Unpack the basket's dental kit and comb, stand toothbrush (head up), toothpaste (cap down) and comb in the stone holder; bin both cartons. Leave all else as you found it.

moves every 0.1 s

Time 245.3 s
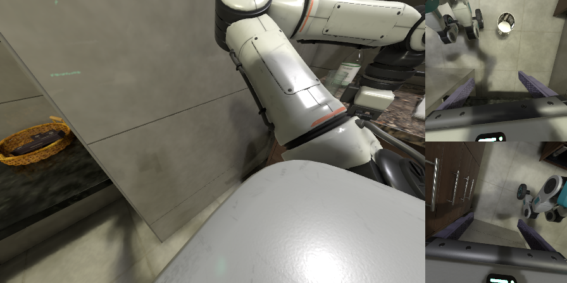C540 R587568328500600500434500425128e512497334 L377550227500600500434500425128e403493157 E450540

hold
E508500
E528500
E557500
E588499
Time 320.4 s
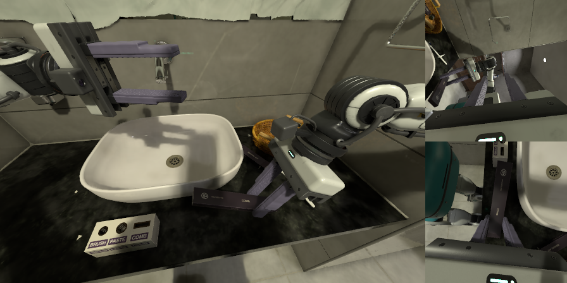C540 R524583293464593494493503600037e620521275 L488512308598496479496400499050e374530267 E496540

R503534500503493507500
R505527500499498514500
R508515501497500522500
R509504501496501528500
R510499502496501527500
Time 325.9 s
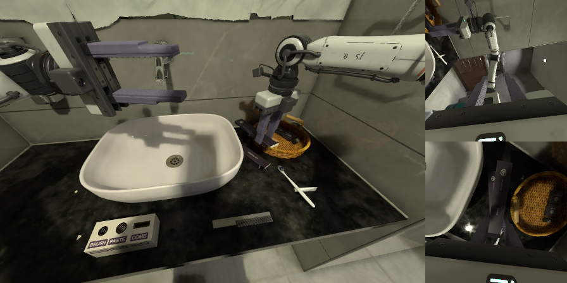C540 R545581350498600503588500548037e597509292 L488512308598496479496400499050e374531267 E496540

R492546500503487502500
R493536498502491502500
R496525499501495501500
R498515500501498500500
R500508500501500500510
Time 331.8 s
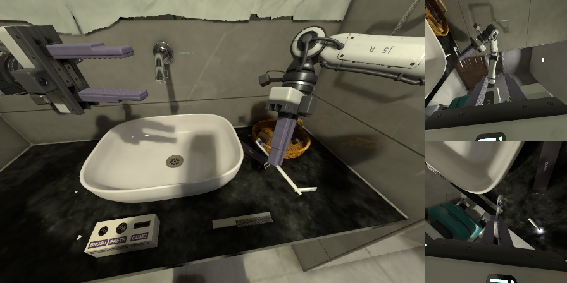C540 R537566313480588458579540546010e604511288 L471513311598496479496400499050e370532262 E496540

R443481484511491522500e503496496
R439490483512491521500e500501500
R437497483513492520500 Le499498498
R436499483514492520500
R436499482515492519500
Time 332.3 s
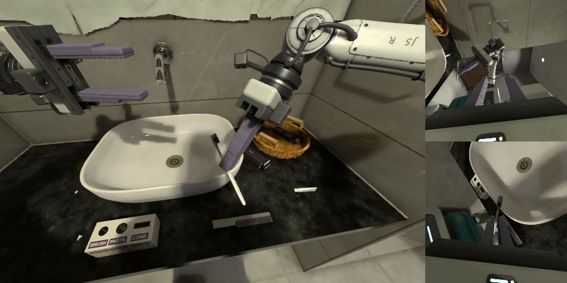C540 R503560304452584473551551569010e603510289 L471513311598496479496400499050e370532261 E496540

R436500482516492519500
R435499483517493518500
R435499484518494518500e475493511
R436501483519494517500
R439502483520495515500
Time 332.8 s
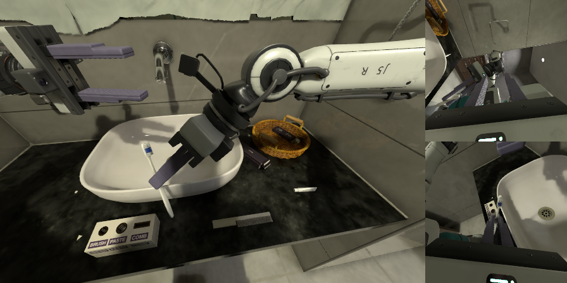C540 R468559295430571492525535590010e590507295 L471513311598496479496400499050e370532262 E496540

R451502487516496512500
R465503490512497509500
R471503493510499508500e467466488
R472505492510498506500e468478493
R471509489511497505500e473521517
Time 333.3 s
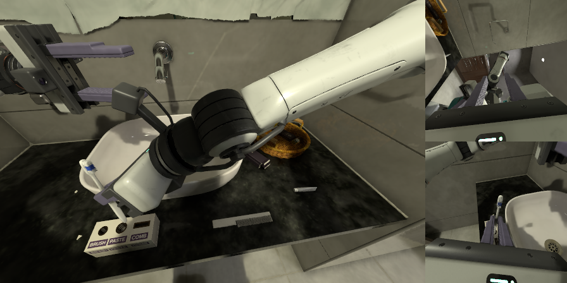C540 R447561289420559504516515598010e571493294 L471513311598496479496400499050e370532262 E496540

R466511491512498507500e473554532
R467511494511499508500e473555527
R478513495508500506500e480541516
R490511497504500504500e489526508
R497506500e498513504
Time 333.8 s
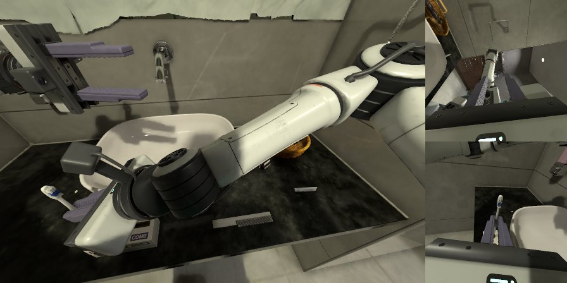C540 R433567285414550511513500599010e559515305 L471513311598496479496400499050e370532262 E496540

hold
hold
R500500500
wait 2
R500503500
R501505500
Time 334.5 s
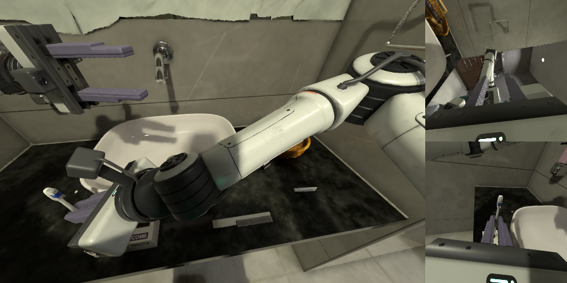C540 R433569285414550511513500599010e559517306 L471513311598496479496400499050e370532261 E496540

R501506500
R500507500
R500507499
R500506500
hold
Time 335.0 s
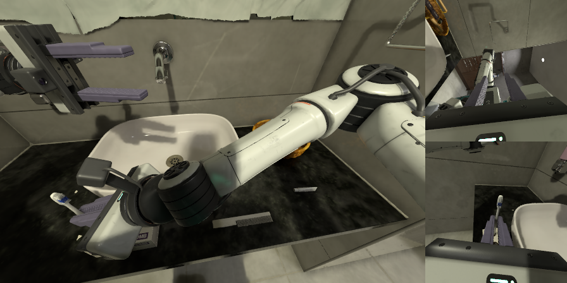C540 R433572285414550511513500599010e559521307 L471513311598496479496400499050e370532261 E496540

hold
hold
R500506500
R500512500e497509501
R500516500
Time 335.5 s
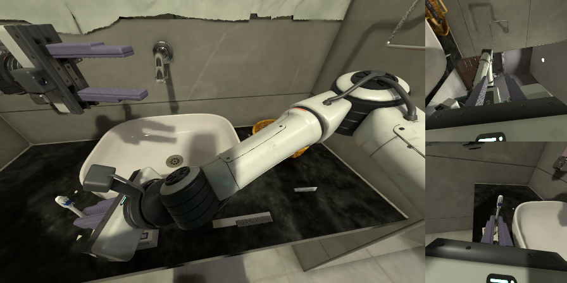C540 R433575285414550511513500599010e559523307 L471513311598496479496400499050e370532261 E496540

R500517500
R500514500
R500510500500500500509
R500506500
hold
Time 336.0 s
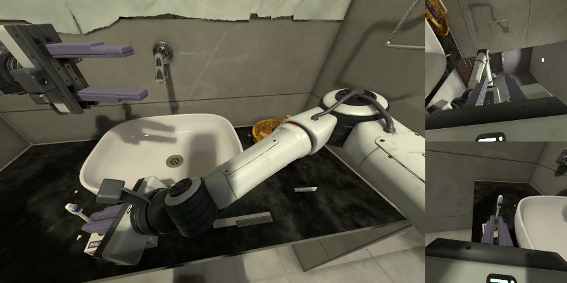C540 R433581285414549511513500599018e558530308 L471513311598496479496400499050e370532261 E496540

hold
hold
hold
hold
hold
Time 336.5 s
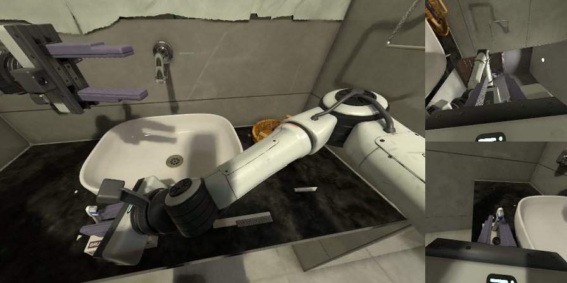C540 R433581285414549511513500599019e558530308 L471513311598496479496400499050e370532261 E496540

R510496499
R520492498e519490499
R528489497e526485497
R530488497500500499500e530487496
R519492498e521504498
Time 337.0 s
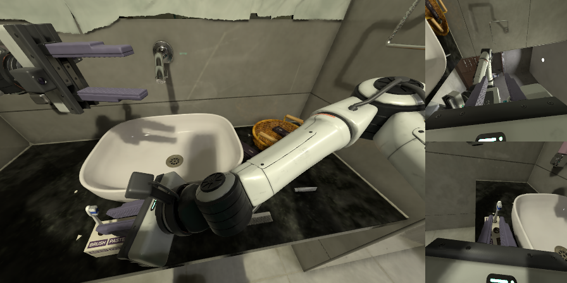C540 R446576284414550511513500599019e569525307 L471512311598496479496400499050e370532262 E496540

R506498499e510524501
R500501500e506536502
Re504537500
Re502537498
Re501539496
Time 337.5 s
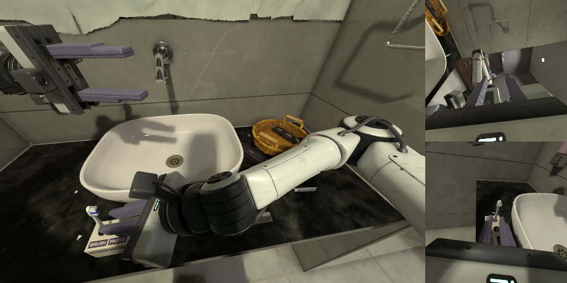C540 R446576284414550511513500599019e573543306 L471513311598496479496400499050e370532261 E496540

Re500541494
Re499541492
Re496541489
Re494540487
Re492540485
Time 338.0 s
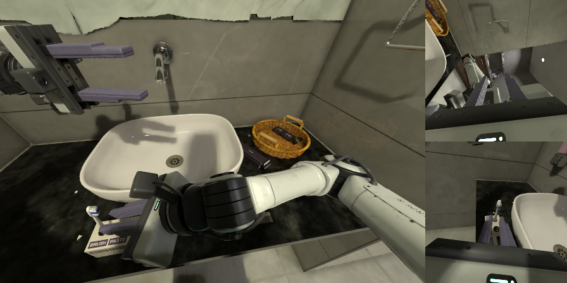C540 R446576284414550511512500599019e571565301 L471513311598496479496400499050e370532261 E496540

Re490539483
R501499500500500500513e490536481
R515493501498499499500e505517489
R534486503496497497500e527493500
R548485506495495495500
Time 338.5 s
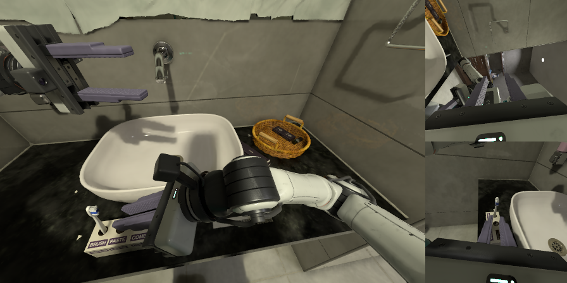C540 R456572285415553506509504600027e574576295 L471513311598496479496400499050e370532261 E496540

R554488507494494492500
R558494507494494490500
R561499507495494489500
R562500509497495487500
R563499510499496486500
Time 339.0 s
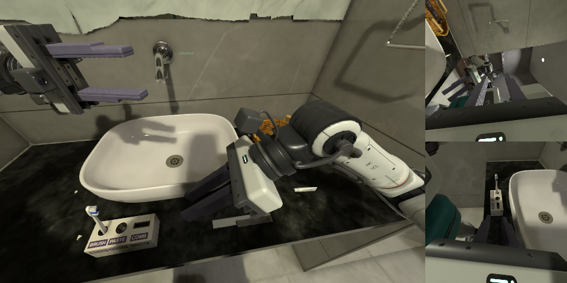C540 R489570289428569493501511599032e600564290 L471513311598496479496400499050e370532261 E496540

R563498513500498486500
R562499516502499487500
R561501519503499488500
R561503521503500489500
R561505522503501491500
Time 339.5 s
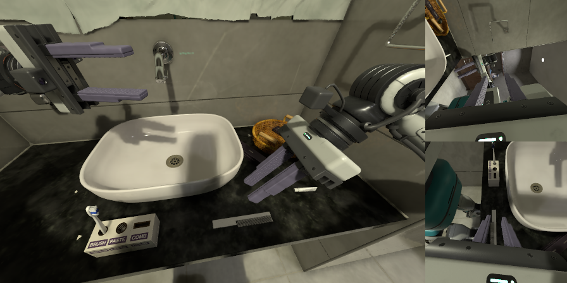C540 R524570297445583495501507600032e618554277 L471513311598496479496400499050e370532261 E496540

R560508522503501492500
R559511521503501494500
R558515520503501495500
R556520520
R554524520502501498500
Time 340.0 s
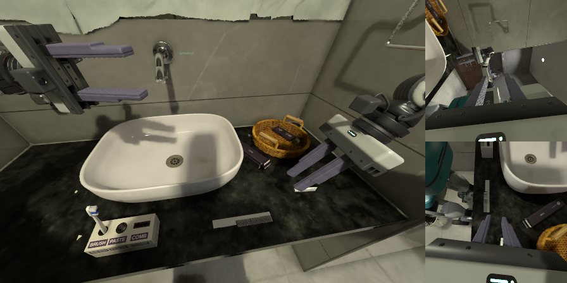C540 R556579308451587499503502600032e631547255 L471513311598496479496400499050e370532261 E496540

R553525519
R552523517502500499500
R546520515
R538517513501500500500
R523510508
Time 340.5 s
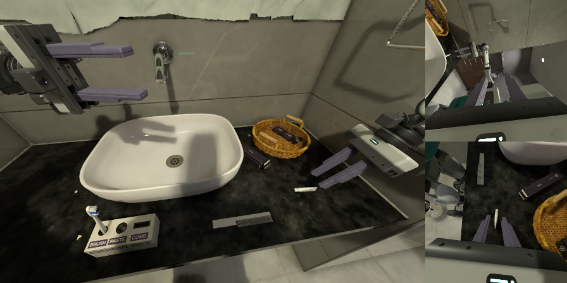C540 R580590316451587501503500600032e635541243 L471513311598496479496400499050e370532261 E496540

R508503503
hold
hold
hold
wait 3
R499500500
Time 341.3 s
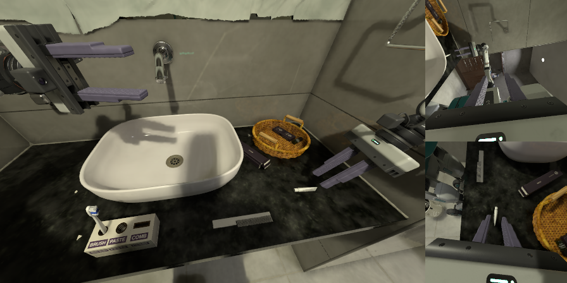C540 R581590316451587502503500600032e635541243 L471513311598496479496400499050e370532261 E496540

hold
hold
R496512500500499498500
R492524500500497497500
R492527500500497498500
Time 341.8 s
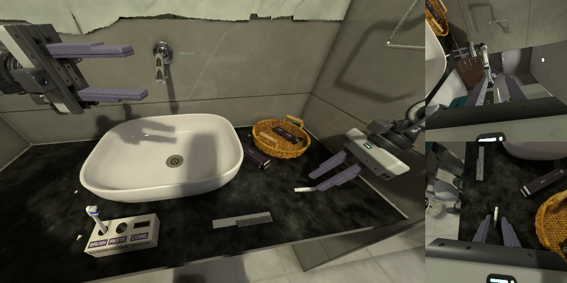C540 R579595316453588501501500600032e635543245 L471513311598496479496400499050e370532262 E496540

R494525500500499498500
R496518500
R498511500
R499505500
hold
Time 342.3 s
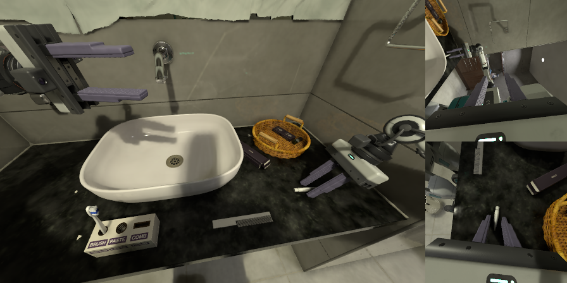C540 R577604316455589500500500600032e634545246 L471513311598496479496400499050e370532261 E496540

hold
R500500500500500500497
hold
hold
R500500500500500500497
hold
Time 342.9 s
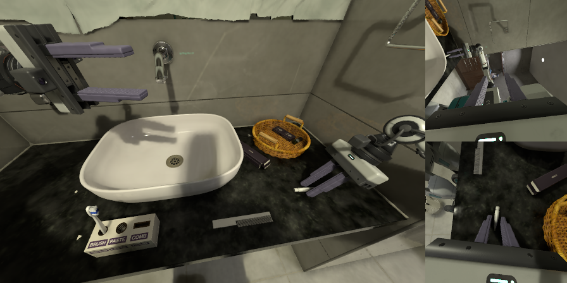C540 R577604316455589500500500600026e634545246 L471513311598496479496400499050e370532261 E496540

R500500500500500500497
hold
R500500500500500500497
hold
R500500500500500500497
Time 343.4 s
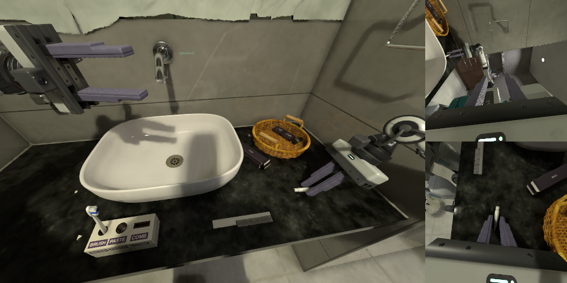C540 R577604316455589500500500600020e634545246 L471513311598496479496400499050e370532261 E496540

hold
R500500500500500500497
hold
R500500500500500500497
hold
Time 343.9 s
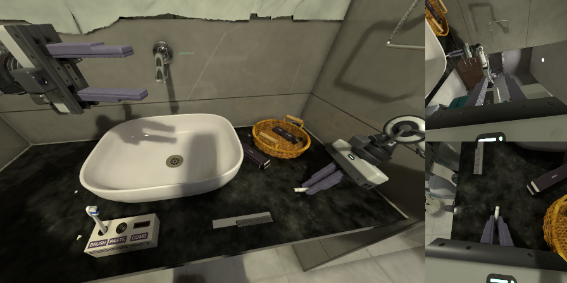C540 R577604316455589500500500600012e634545246 L471513311598496479496400499050e370532261 E496540

R500500500500500500497
hold
hold
hold
hold
R499490500500499500496
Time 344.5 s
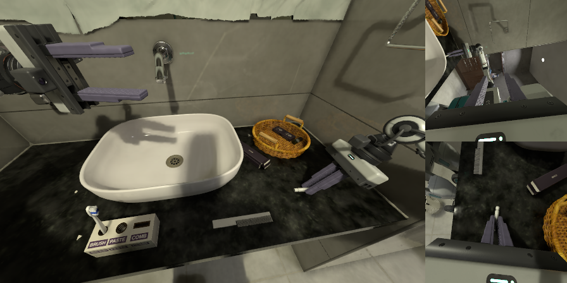C540 R577603316455589500500500600009e634545246 L471513311598496479496400499050e370532261 E496540

R497479500502497501509
R489471498505493502497
R479467496509487503500
R468464494515480504500
R460464489518474505509
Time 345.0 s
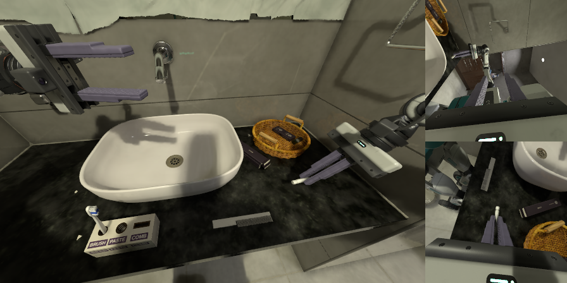C540 R566586314450587504475481595009e634544246 L471513311598496479496400499050e370532261 E496540

R456464484519471505497
R455466482520470505500
R454470478519471505500e494506516
R452475476519471504509e491511522
R449483476519470504497e485516531
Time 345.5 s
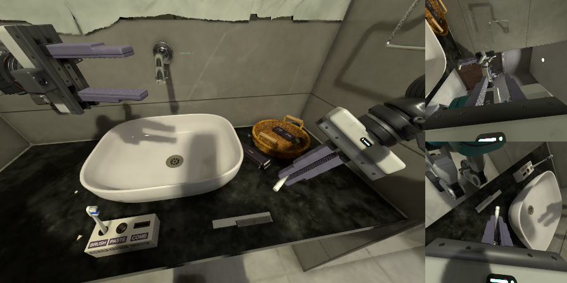C540 R539570303442581505433448553009e631548255 L471513311598496479496400499050e370532262 E496540

R447490477519471504500
R445494480520471504500
R444496482521471504509
R444499485522472504500
R445501487523473505497
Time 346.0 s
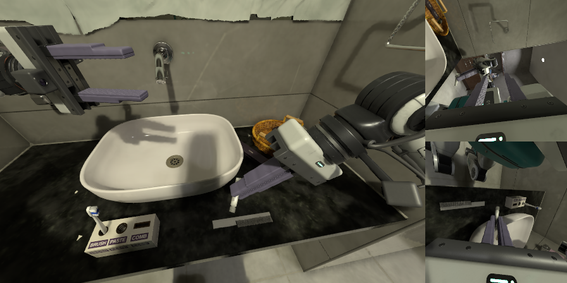C540 R508568293435576503424436487010e615559278 L471513311598496479496400499050e370532261 E496540

R444502489524474506500
R443503492525476506500
R443503493526478506509
R442501494527480507500
R441499494528482507497
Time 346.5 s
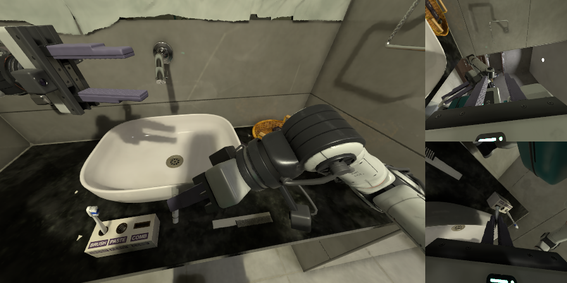C540 R476569289426566508450452428010e590566295 L471513311598496479496400499050e370532261 E496540

R441497495528484507500
R442500496527486506500
R446506497527488506509
R455516499524490505497
R467524500520493504500
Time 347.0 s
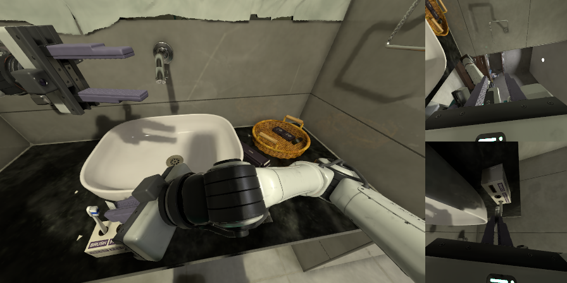C540 R447572287417553518474492404009e568567301 L471513311598496479496400499050e370532261 E496540

R481525501513496503500
R492522501506498501500
R498514502
hold
hold
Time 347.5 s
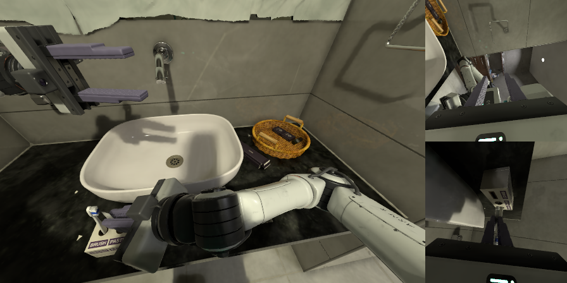C540 R444580287416550520477500403009e566573298 L471513311598496479496400499050e370532261 E496540

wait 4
R500501500
hold
hold
hold
R500501500
R500503499
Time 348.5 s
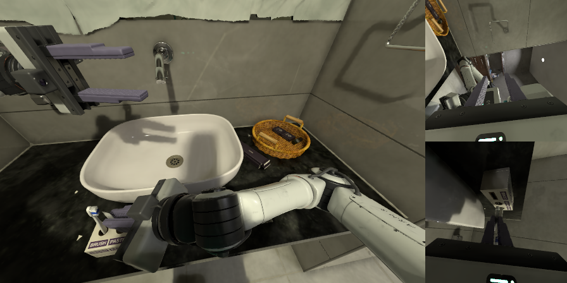C540 R444580287416550520477500403009e566573298 L471513311598496479496400499050e370532261 E496540

R500505499
R500505499
R500505500
R500506500
hold
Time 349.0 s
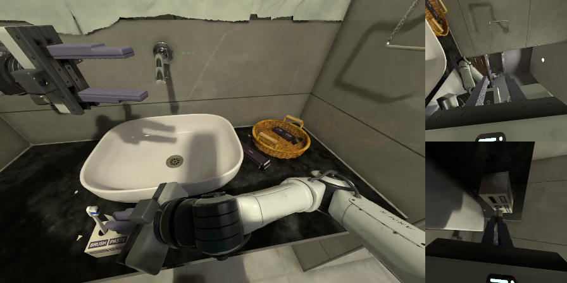C540 R444583287416550520477500403009e567574297 L471513311598496479496400499050e370532261 E496540

hold
hold
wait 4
R500506499
R500511499
R500512500
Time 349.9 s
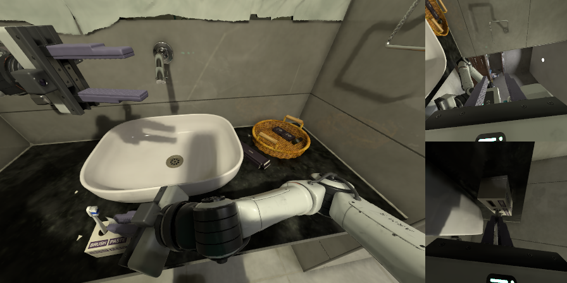C540 R444586286416550520477500403009e568576296 L471513311598496479496400499050e370532261 E496540

R500511500500500500517
hold
hold
R500500501
hold
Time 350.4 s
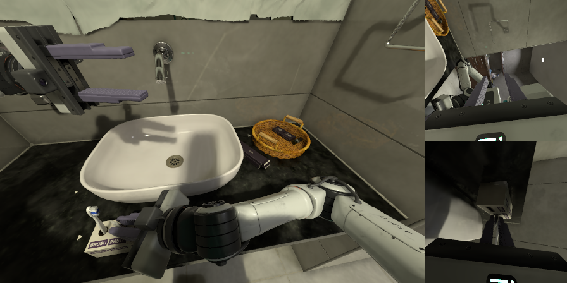C540 R444589286416550520477500403024e569577295 L471513311598496479496400499050e370532261 E496540

hold
hold
hold
R505490499 L491504511501500509500
R509480498 L481507522503500518500
R513472499498501501500e503489506 L473509527505500525500
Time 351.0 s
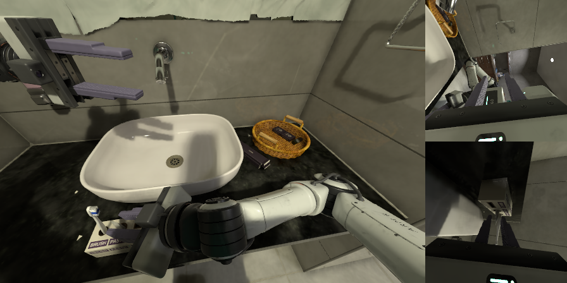C540 R446584286416550520477500403026e569575297 L467515316597509479509400496050e372529264 E496540

R515466502495502501513 L466512528506500530500
R519461508488505503500 L459513519507500533500e518464513
R522457515480509505500 L453513507507500534500e514463504
R525454521473512506500 L449512495507499534500
R526453526469514506500 L448512485506499534500
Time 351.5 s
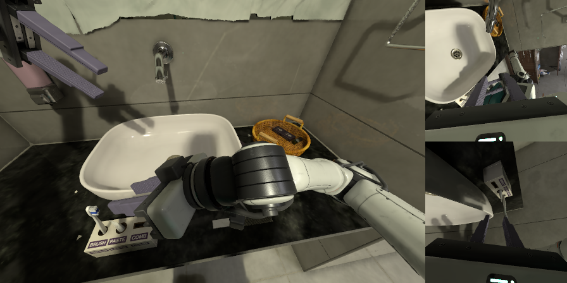C540 R457562292415549517465470411039e577566299 L444521324574565484564424484050e380511269 E496540

R527453527467514506500 L451511475506500534500
R529456526466514506500e515490499 L456510468506501534500
R536464523466514506500 L463508462507501534500e493478468
R543475519466514505500 L468505459506500533500e495472459
R551487514467514504500 L474503462505500528500e499473460
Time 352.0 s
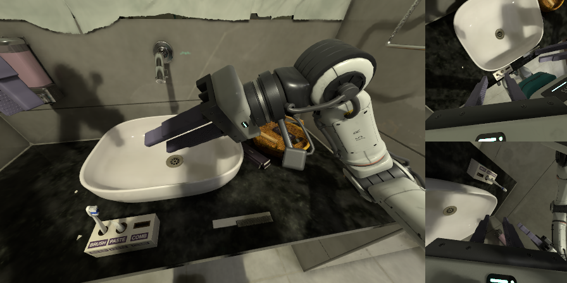C540 R477540305412547509453421460039e589561297 L420526306520598496595480478050e376499253 E496540

R557496511466514503500 L480502470503500521500e501479468
R560501509466514503500 L489501484501500511500e502489482
R558504507466513502500 L497500495500500504500
R551515503465513502500
R544527498465513501500
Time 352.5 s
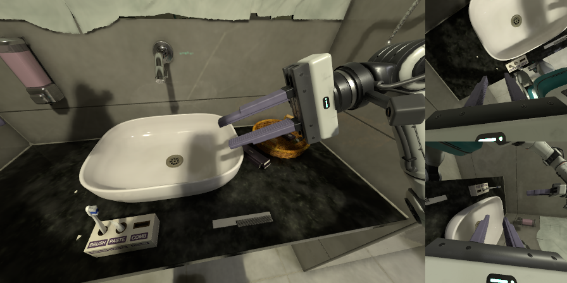C540 R508541309411545503458414530039e612565279 L415526298500600500598500478050e376493244 E496540

R535541491465513500500
R528551487465513500500
R524556484465512500500
R524557483466512499500
R524556483466512498500
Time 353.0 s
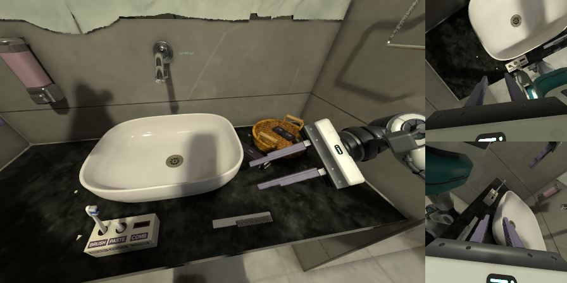C540 R524568302409542496475454585039e627568249 L415526298500600500598500478050e376493244 E496540

R523554484466511497500
R520547486470509497500
R516538488477507498500
R509522493487504499500
hold
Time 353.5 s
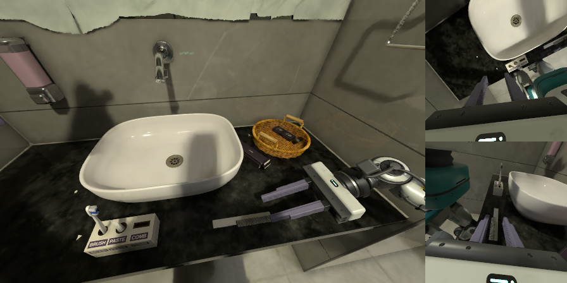C540 R534590295409540490489500599039e631564235 L415526298500600500598500478050e376493244 E496540

hold
hold
hold
R495511499
R490522499500499500500
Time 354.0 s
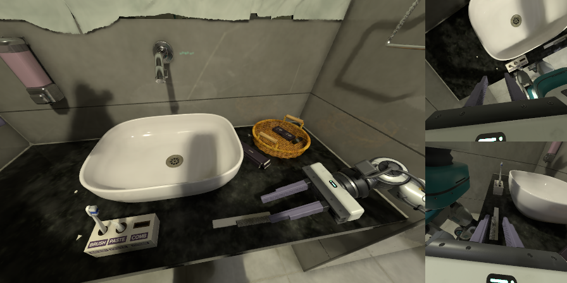C540 R533592295409541490489500599039e630565235 L415526298500600500598500478050e376493244 E496540

R488524499500499500500
R489522499
R493516499
R496510500
R498506500
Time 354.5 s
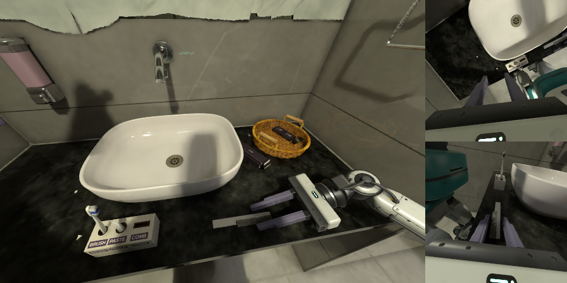C540 R528602294409540489488500599039e627572237 L415526298500600500598500478050e376493244 E496540

hold
hold
R500501500500499500497
hold
hold
